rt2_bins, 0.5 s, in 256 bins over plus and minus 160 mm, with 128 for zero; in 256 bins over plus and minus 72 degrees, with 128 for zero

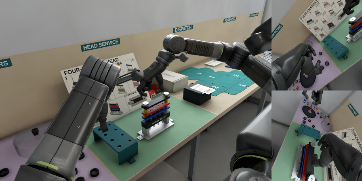R 509 -10 1030, 0 0 -100, 35 94 0, 22, tips 16 21 106, 17 72 108, 6 44 74, -10 41 66, -22 40 59. L 442 269 1053, 0 0 -100, -99 17 0, 16, tips 17 -25 106, 17 -69 107, 6 -43 74, -10 -41 66, -22 -39 60. Base. Camera 3 489 1390, 70 -58 -43, -65 -76 -4

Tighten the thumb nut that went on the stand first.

0 128 67 111 128 127 174 196 128 128 128 128 128 128 128 128 128 128 128 128 128 128 128 128 127 128 128 128 128 212 128 128 128 128 128 128 128 128 128 128 128 128 128 128 128 128 128 128
